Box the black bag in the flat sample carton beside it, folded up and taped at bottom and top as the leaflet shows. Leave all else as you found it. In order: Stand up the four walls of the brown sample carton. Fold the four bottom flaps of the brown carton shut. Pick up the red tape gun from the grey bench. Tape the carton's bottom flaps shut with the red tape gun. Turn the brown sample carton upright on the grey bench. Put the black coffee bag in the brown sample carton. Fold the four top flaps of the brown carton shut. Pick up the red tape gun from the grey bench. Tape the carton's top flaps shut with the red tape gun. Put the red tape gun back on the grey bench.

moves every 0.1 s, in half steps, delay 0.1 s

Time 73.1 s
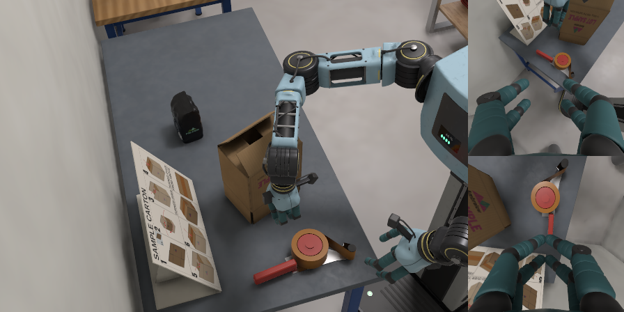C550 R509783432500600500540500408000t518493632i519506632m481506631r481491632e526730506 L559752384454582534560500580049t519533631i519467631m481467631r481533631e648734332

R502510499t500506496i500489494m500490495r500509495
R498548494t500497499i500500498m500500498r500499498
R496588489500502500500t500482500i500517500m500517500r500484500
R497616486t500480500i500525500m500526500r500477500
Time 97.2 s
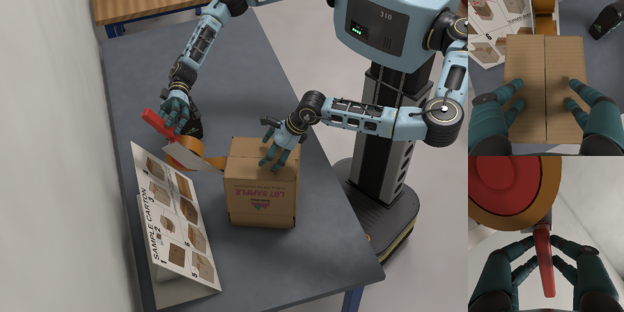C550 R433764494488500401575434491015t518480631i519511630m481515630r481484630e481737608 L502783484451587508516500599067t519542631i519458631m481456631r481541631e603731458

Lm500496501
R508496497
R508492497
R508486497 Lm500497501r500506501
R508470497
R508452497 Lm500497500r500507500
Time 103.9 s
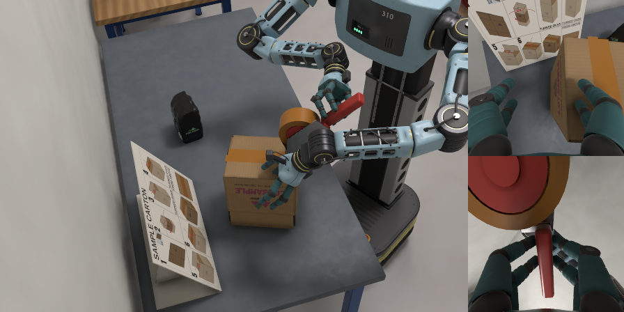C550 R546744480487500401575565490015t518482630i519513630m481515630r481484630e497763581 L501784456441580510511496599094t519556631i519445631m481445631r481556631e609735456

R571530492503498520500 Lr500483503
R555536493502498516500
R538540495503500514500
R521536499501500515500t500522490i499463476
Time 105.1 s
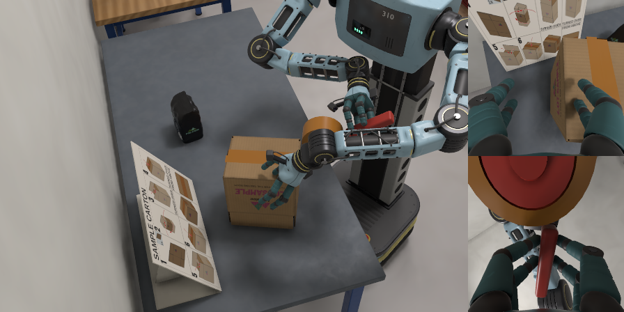C550 R561755478488500401547588494015t519487629i519519631m481514630r481483630e503765572 L501784456441580510511496599094t519556631i519445631m481445631r481555631e609735456

hold
Rt499516492i500459474 Lr500486502
hold
R494500500 Lr500487502
R492508501502500512500
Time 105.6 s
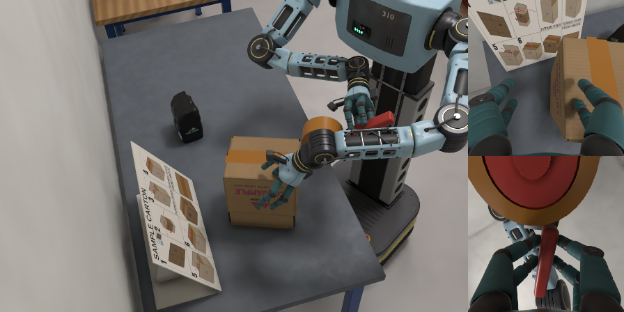C550 R561755478488500401546589494015t520488629i519519631m481514630r481482630e503765572 L501784456441580510511496599094t519556631i519445631m481445631r481554631e609735456

R492518503501500515500
R492530503 Lr500488502
R492538501
R492546501502500512500
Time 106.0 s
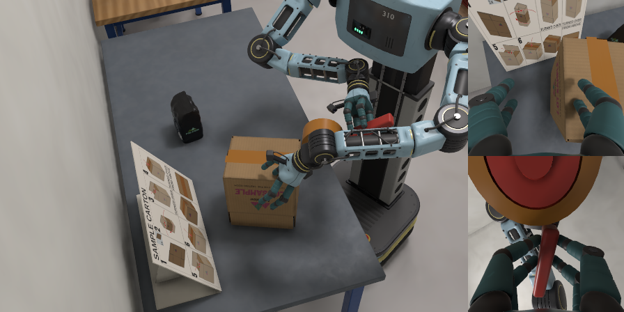C550 R562758478488500401544590494015t520488629i519519631m481513630r481482630e503765572 L501784456441580510511496599094t519556631i519445631m481445631r481554631e609735456

R492548501e498502507
R492548503e500502506
R488540502502500506500e498502507 Lr500489503
R472506504500500494500e486496515
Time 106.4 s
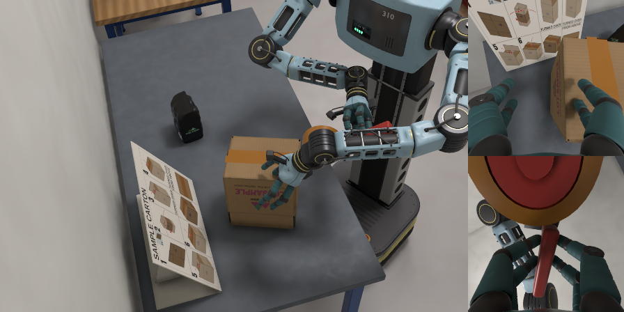C550 R562765478488500401543590495015t520488629i519519631m481513630r481481630e504767574 L501784456441580510511496599094t519556631i519445631m481445631r481555631e609735456

R451468507499502479500e471486525
R435436508497502467500e461478533
R425422510495502462500t498515493i500458473m500466477e456472537 Lr500488502
R419424512493500458500
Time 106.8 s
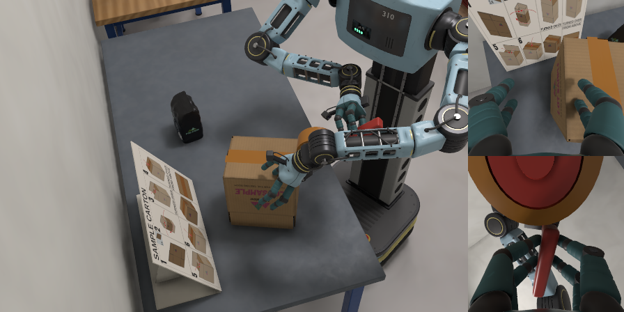C550 R556762478488501401556582494015t520488629i519519631m481513630r481481630e501766577 L501784456441580510511496599094t519556631i519445631m481445631r481556631e609735456

R421436511494500460500
R443462507495500474500
R472488504497500492500
R496508501498502507500
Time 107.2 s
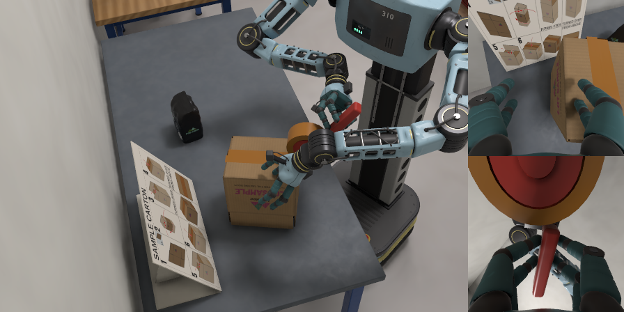C550 R546753480488501401574567492015t519488629i519520631m481513630r481481630e495763584 L501784456441580510511496599094t519556631i519445631m481445631r481555631e609735456

R506518500501502515500
R506518500 Lr500489502
R500510500503500514500
hold
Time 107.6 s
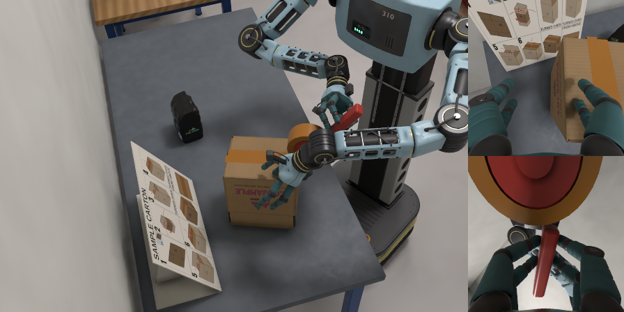C550 R547755480488500401572569491015t519488629i519520631m481513630r481482630e496764584 L501784456441580510511496599094t519556631i519445631m481445631r481555631e609735456

hold
R494500500501500508500
hold
R494500500500500506500
R498496501499500498500t499514494i501457472m501466477r501539476
R502492499498500488500
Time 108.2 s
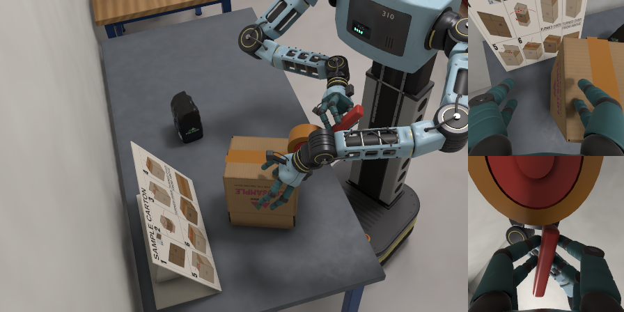C550 R547755480488500401572569491015t519488629i519520631m481513630r481482630e496764584 L501784456441580510511496599094t519556631i519445631m481445631r481555631e609735456

R506488500497500480500
R513482500496500478500 L500518500t500506500i500493500m500493500r500496504
R519460500497500480500t500517492i501459471r501539475 L500500500t500518495i500482495m500482495r500511500
R521434499498500484500 L500478500t500529487i500471487m500471487r500527490
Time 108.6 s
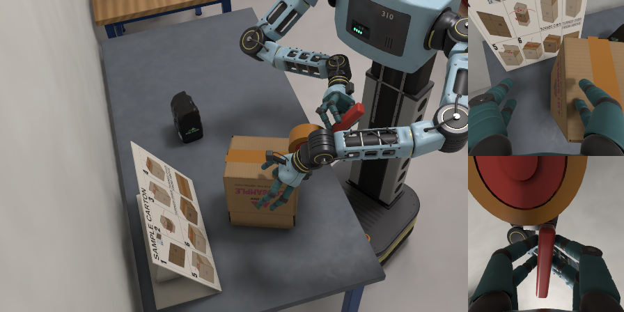C550 R548754479488500401579560490015t518485630i519516630m481513630r481482630e498766584 L501784456442581510511496599102t519559631i519441631m481441631r481559631e609735456

R504402501498500482500 L499460492t500531482i500468482m500468482r500537478
R480380505496500478500t499519491i501461473m501466478 L498444484r500533477
R447374512494500472500e466454495 L501454485i500487491m500487491r500516487
R419384518496500470500e454450520 L501472491496502501500r500504497
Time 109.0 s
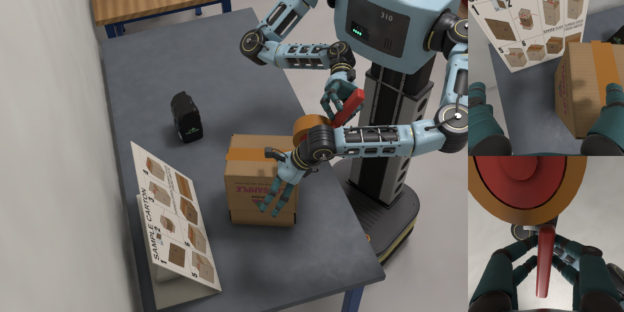C550 R548740479488501401586550490015t519485630i519516630m481513630r481482630e499764579 L500779453442581507511499599111t518590616i519409616m481410616r481594613e609733456

R407412520506504475500e449444529 L499484503492512501500r500499501
R407442525520508484500i501460472m501466478r501539475e451442530 L497486510485522501500t500504497
R416470528533512497500e455434522 L497482516477532502500
R425488533542514504500 L500480519473538503500
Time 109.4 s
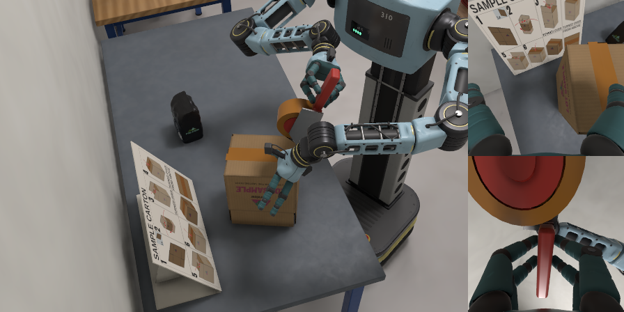C550 R534727481486507401592538490015t518484630i519516630m481513630r481482630e492756582 L500776453442581507518504598111t518593614i519405613m481406613r481595613e609732456

R432502541548512509500 L501478521472542504500
R432512547550512510500 L501480521471542502500
R434522553552510509500 L499480522469544502500
R433530558551508507500 L497480522469544502500
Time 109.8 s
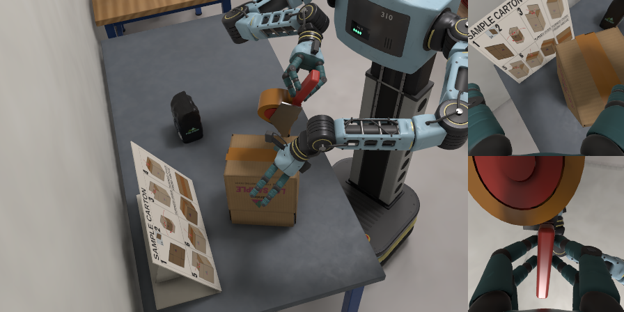C550 R521729489478534408590544495015t518484630i519516630m481513630r481482630e485744586 L500772456442581508541521589111t518594613i519405613m481406613r481595613e608730456

R437538563553508505500 L497480522469544502500
R441544566551506505500 L499480522471544502500e494484502
R446552568548504504500 L501480521471544502500
R451560566545502501500 L501482521472544504500
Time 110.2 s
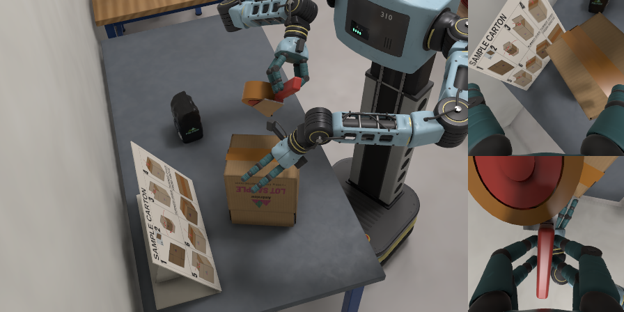C550 R511736498475556421589546504015t518484630i519516630m481513630r481482630e482740594 L499769459443582508560535572111t518594613i519405613m481406613r481595613e608728456

R456566567542502500500 L501484521470544504500
R460570567542502498500 L499486522470544504500
R464574566540502499500 L499486522469544502500
R468574565538500499500 L499486522471544502500
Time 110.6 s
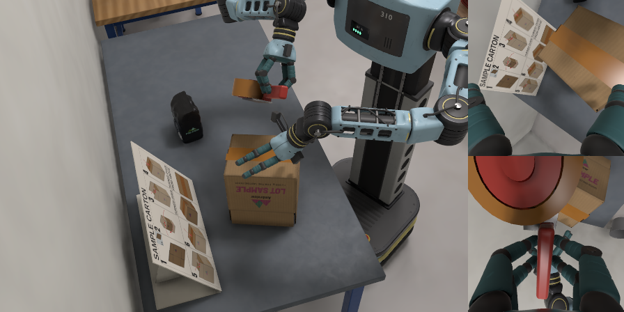C550 R505745507475570433589543512015t518484630i519516630m481513630r481482630e481739601 L499767462443582508572545552111t518594613i519405613m481406613r481595613e607727456

R471576563535500498500 L501488521471544502500
R474578564533500497500t500520491i501461473m501467479 L501488521471544502500
R476580564530500496500 L500490519471544502500
R477580561530498496500 L500490519470544504500
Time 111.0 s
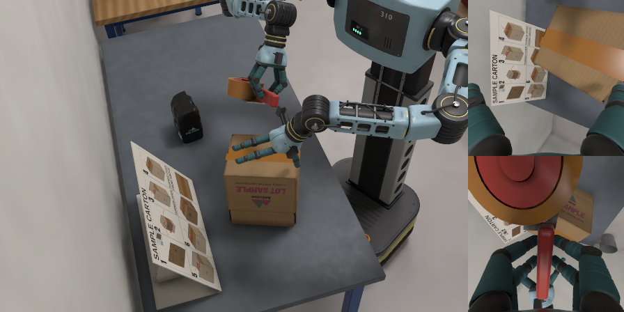C550 R500758517477581446590539519015t518484630i519515630m481513630r481482630e481739610 L499766465444583508581552526111t518594613i519405613m481406613r481595613e606726456

R479582560528498496500 L498492520470544504500
R481582560528498496500 L501494521472544504500e492490503
R483584559526500495500 L501496521471544502500
R485584558526500495500 L501496521471544502500
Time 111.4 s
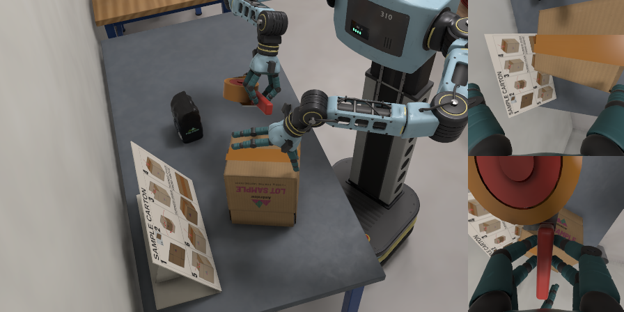C550 R497771527480588458591533525015t518484630i519515630m481513630r481482630e483740619 L498765468445583509583556497111t518594613i519405613m481406613r481595613e605725457

R485584558526500495500 L500496519471544502500
R487584558525498493500 L500498519471544502500
R487584558525498493500 L500500519471544502500
R488584557523498494500 L501502521472544504500
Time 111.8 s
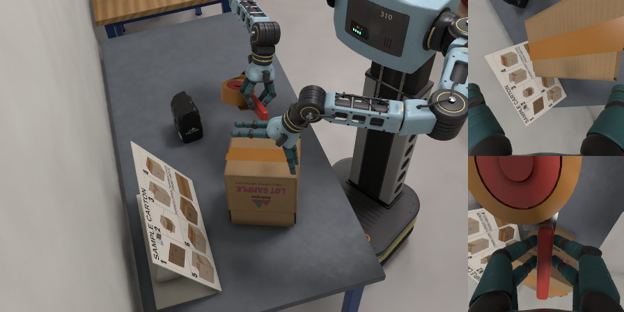C550 R494785536484594469592526529015t518484630i519515630m481513630r481482630e485740626 L498765471446584508578554469111t518594613i519405613m481406613r481595613e604724457

R488586557523498494500 L501504521472544504500
R490586556521498495500 L501504521472544504500
R490586556521498493500 L500506519471546502500
R490586556521498493500 L500506519471546502500
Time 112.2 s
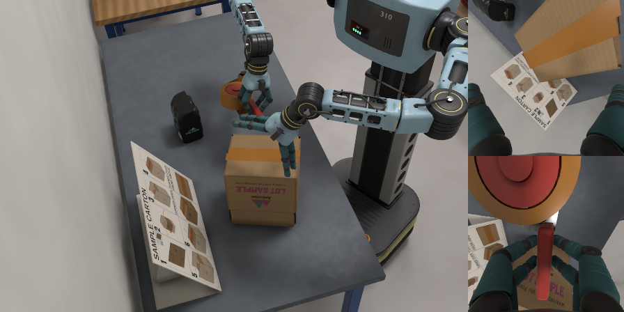C550 R492799544488597479593518533015t518484630i519515630m481513630r481482630e487740631 L497765474447584508567548443111t518594613i519405613m481406613r481595613e603724458

R490586556521498493500 L500506519471546502500
R493582553519498493500 L502506518473542503500e491492503
R498558541516500497500 L503506514480530503500e495494504
R500532523
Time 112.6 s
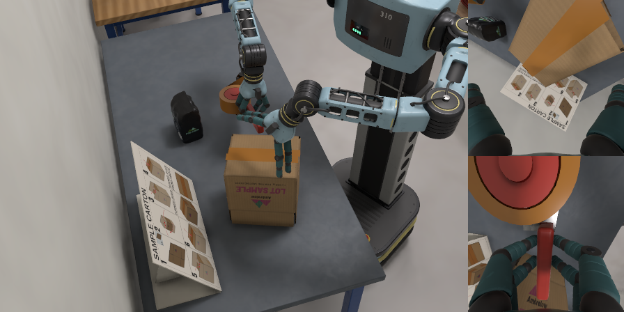C550 R490813553493599488593510535015t518483630i519515630m481513630r481482630e489741634 L497766477448585508550538422111t518594613i519405613m481406613r481595613e601723458

Rt500522490m501468480
R503500503
R503496501503500501500
R503496501
R503496501503500501500
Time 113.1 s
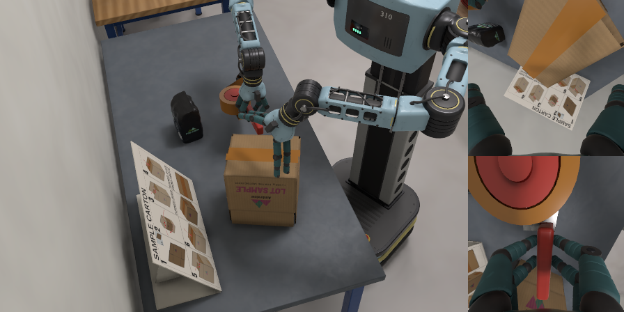C550 R490816555494599491593509535015t518484631i519515630m481513630r481482630e489741634 L497767478447585508546536419111t518594613i519405613m481406613r481595613e601723458

hold
hold
R500522517508500499500 L504502505492514501500
R497550533513500495500 L502506512483528500500
R495572546516498492500 L502510516475540500500
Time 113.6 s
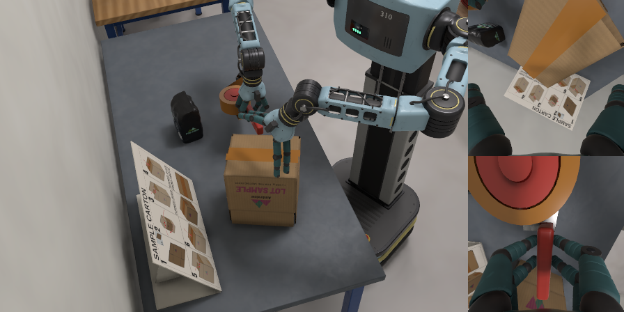C550 R490816555494599492593508535015t518483631i519515630m481513630r481482630e489741634 L497767478448585508545535418111t518594613i519405613m481406613r481595613e601723458

R496580548516498492500 L500510519473544501500
R496574536 L500512519471544502500
R499568522 L501512521473544501500
R501558510504500501500 L502514518473546501500
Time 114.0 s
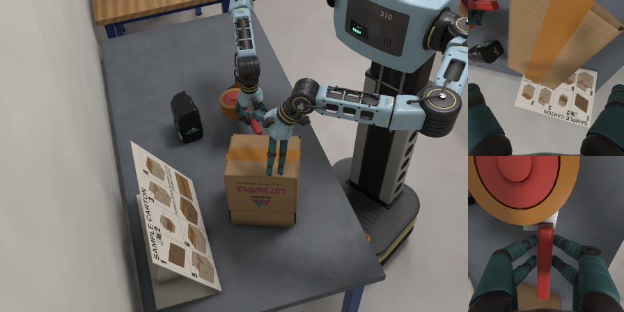C550 R489830563500600499593501537015t518483631i519515630m481513630r481482630e490745633 L496769481449586507523521405111t518594613i519405613m481406613r481595613e599723459

R503550503 L502514518473546501500
R504542501 L500514519471546502500
R504536501 L500514519473542503500
R503524501 L501510515482532502500
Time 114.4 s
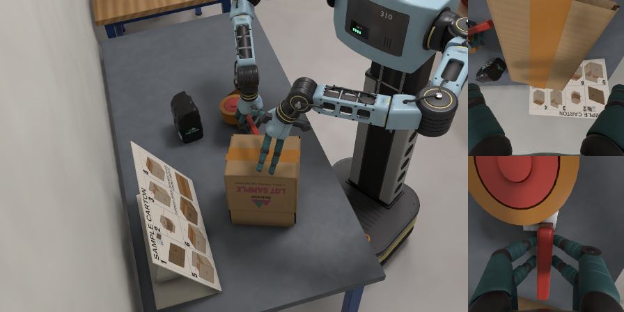C550 R489838563500600500593500536015t518483631i519515630m481513630r481482630e491748632 L496771483450586507501509400111t518594613i519405613m481406613r481595613e598723460

L503504509490518501500
hold
L504500501
hold
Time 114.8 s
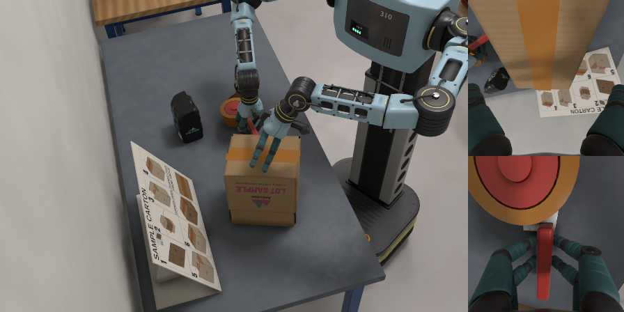C550 R489841563500600500593500536015t518483631i519515630m481513630r481482630e491750631 L496772485450586507488500401111t518594613i519405613m481406613r481595613e597724461

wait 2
L504498501
R504500501 L510498505500498500500e499490498
R504508501 L517498513500496500500
R504512501500500500500t500512495i500478489m500483492r500522490 L521516516500494500500
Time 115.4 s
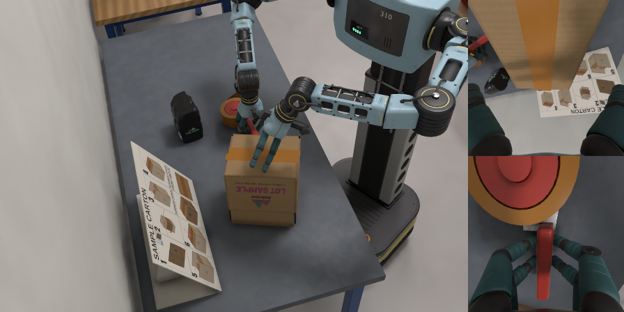C550 R489841563500600500593500536015t518483631i519515630m481513630r481482630e491750631 L496773485450587507488500401111t518594613i519405613m481406613r481595613e597724460

Rt500499500i500500501m500499500r500499500 L517548513
Rt500498500i500502500m500502500r500498500 L511572507
R501502502t500496500i500504500m500503500r500496500 L505578502
R500494500t500490500i500511499m500512500r500490500 L503568501t500498502i500503503m500503503r500497503
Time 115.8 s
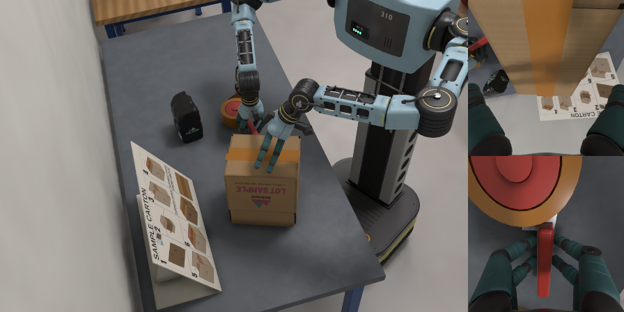C550 R489843563500600500593500536020t518481631i519518631m481516630r481479630e491751631 L498780487450587505490500400111t518594613i519405613m481406613r481595613e598726460

R500480500t500488500i500515499m500517500r500488500 L504552501t500493506i500511509m500511509r500489509
R502458499t500491500i500510500m500513500r500493500 L504534501t500489508i500512508m500512508r500488508
R503432501t500496500m500506500 L504518501t500489506i500510506m500511506r500490506
R504408499r500500501 L513508506499492498500t500498501i500499499m500498499r500501499
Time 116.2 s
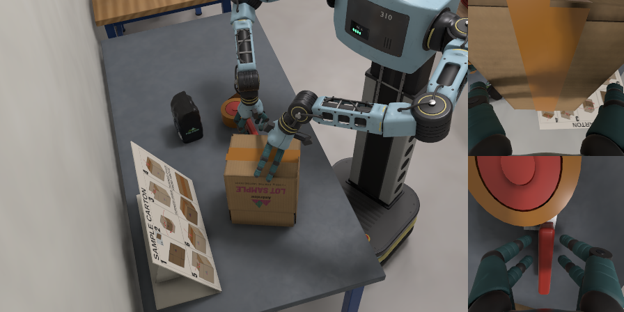C550 R489841564500600500593500536043t518470631i519529630m481529631r481470630e491750631 L498787487450587505490500400111t518588618i519413619m481414620r481587619e598729461

R503390501 L525504517499480496500t500501499i500501501m500500501r500500501
R503400501 L538502525498468494500
R503430501 L547500532500460494500t500495503i500509505m500508504r500493504
R504464501502500499500 L553500534502456493500i500508505e496490501
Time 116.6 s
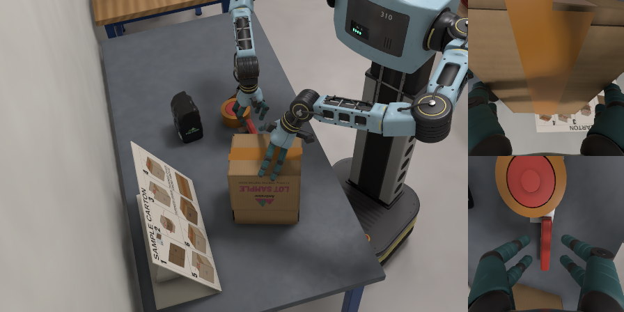C550 R488826563500600499593501536045t518469631i519530631m481530631r481469631e490743635 L500789489451587501498500400111t518587618i519414619m481416621r481585621e598729460

L553500534502456493500i500506504e494486502
L553502534501456491500e487492507
L551502535503456490500i500506504m500501500r500499500e487496507
L553502534503456490500t501496503
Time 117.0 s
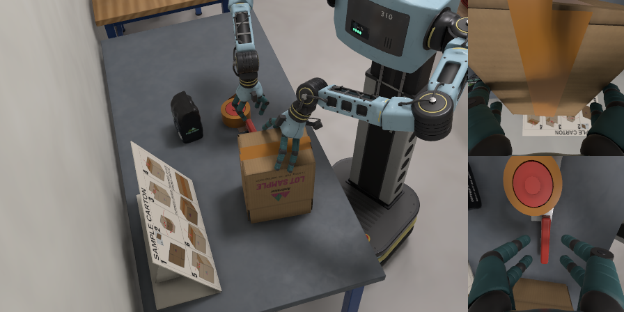C550 R489822564500600500593500536045t518469631i519530631m481530631r481470631e490741636 L508789494456589490521500402111t518585619i519414620m481423624r481578624e598727460

L553502534504456492500i500507504
L553502536504456492500
L551502537506456492500
L544500529504464492500t500497502i500503502
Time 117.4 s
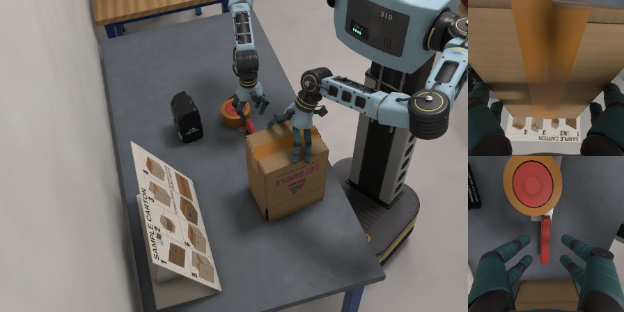C550 R489822564500600500593500536045t518469631i519530631m481530631r481470631e490741636 L516789499463591482544500410111t518586619i519415620m481423624r481578624e596727461

L530500519502476495500t500499500i500499500
Lt500502498i500497498m500498498r500502498
L508498504t500505497i500495497m500495497r500505497
Lt500510493i500494495m500484489r500517489
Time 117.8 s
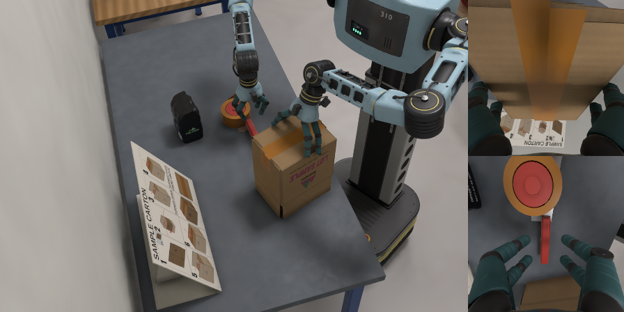C550 R489822564500600500593500536045t518469631i519530631m481530631r481470631e490741636 L521789502469593478557500418111t518586619i519412618m481422623r481579623e594728463

Li500494495m500484490r500515490
hold
Lt501500500
L503492501
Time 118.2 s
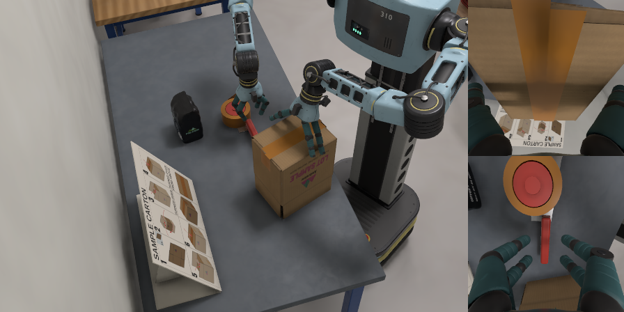C550 R489822564500600500593500536045t518469631i519530631m481530631r481470631e490741636 L522789502469593478558500418111t518595612i519407614m481406614r481593614e594728463

L503478501
L503454501
L504430501
L504426499
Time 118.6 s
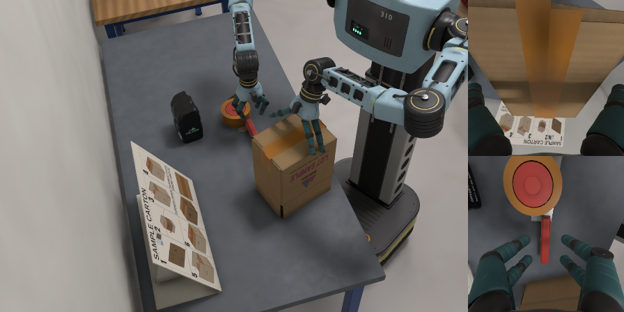C550 R489822564500600500593500536045t518469631i519530631m481530631r481470631e490741636 L522786502470593478558500418111t519594613i519407614m481405613r481594613e594727463

L504446501
hold
hold
hold
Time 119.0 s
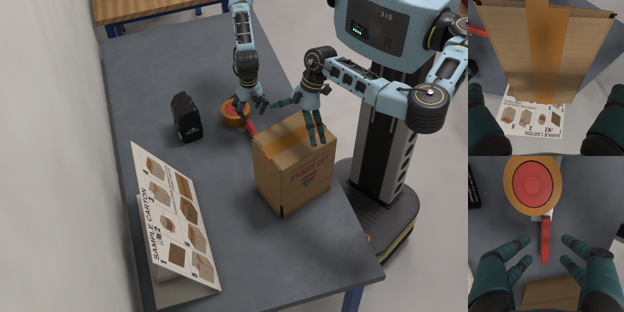C550 R489822564500600500593500536045t518469631i519530631m481530631r481470631e490741636 L522777502469593478558500418111t519594613i519407614m481405613r481594613e594723462

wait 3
L502500499
L500500500
hold
hold
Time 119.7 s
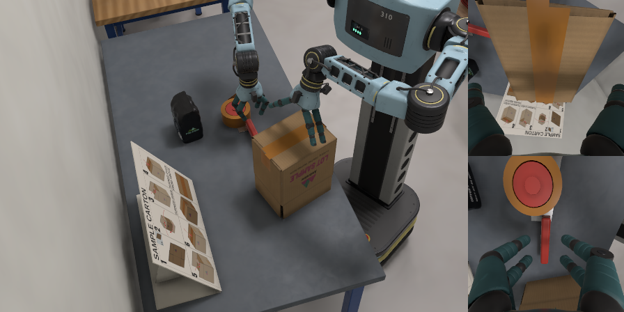C550 R489822564500600500593500536045t518469631i519530631m481530631r481470631e490741636 L521777502469593478558500418111t519594613i519407614m481405613r481594613e594723462

hold
R474480473481498519500t500494501i500507501m500507501r500494500 L519476476513504495500t500494505i500507505m500507505r500493505
R445464447462494537500t500493500i500508500r500492499 L534454452524508489500t500487509i500513509m500514509r500487509
R423450426446490551500t500494500m500507500 L549434428535512485500t500488507i500513508r500487508e586484457
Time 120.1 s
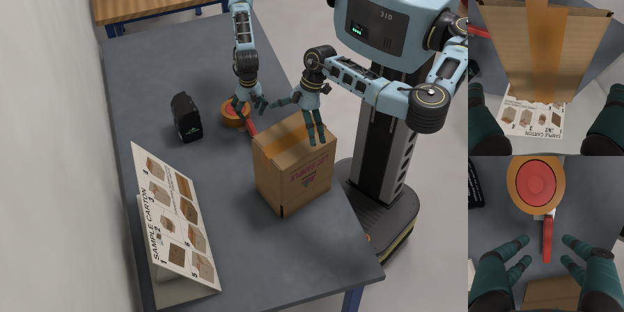C550 R487821562496600496593505537051t518466631i519533631m481533631r481467631e490741636 L522776501471594481557501418111t519591616i519410616m481409616r481590616e595723462

R417444417437484556500i500503500r500496500 L556430419539514484500t500490506i500512508m500511507r500488508e595486458
R419444416435476555500m500502500 L557432414543514485500t500490506i500510506m500511507r500489507
R424446419434468553500 L555438417548516487500t500488507i500513508m500510506r500488507
R435452425435460551500 L553454417552516490500t500487507i500514506m500514507r500486506
